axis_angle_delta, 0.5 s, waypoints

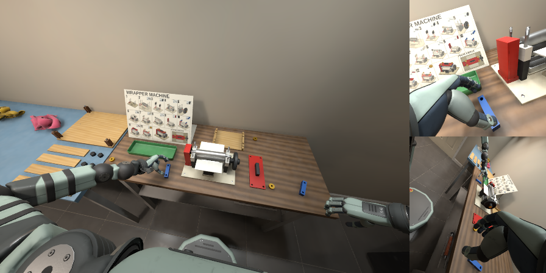R 297 -388 189, 0 0 -100, 43 90 0, 41, tips 13 12 104, 18 66 105, 3 66 105, -11 67 102. L 433 279 58, 9 -53 -84, -99 -17 0, 63, tips 12 -1 104, 20 -77 105, 5 -77 105, -8 -34 55. Base. Camera 129 14 686, 65 12 -75, 18 -98 0

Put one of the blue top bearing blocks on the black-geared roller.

right position: 0.0 0.0 0.0; gripper: 4.1; thumb: 0.0 -0.1 0.0; index: 0.0 0.0 0.0; middle: 0.0 0.0 0.0; ring: 0.0 0.0 0.0
left position: 0.1 -0.2 -0.4; gripper: 7.8; thumb: 0.0 0.9 0.0; index: 0.0 -0.7 0.0; middle: 0.0 -0.9 0.0; ring: 0.0 0.0 0.0
base: 0.0 0.0 0.0
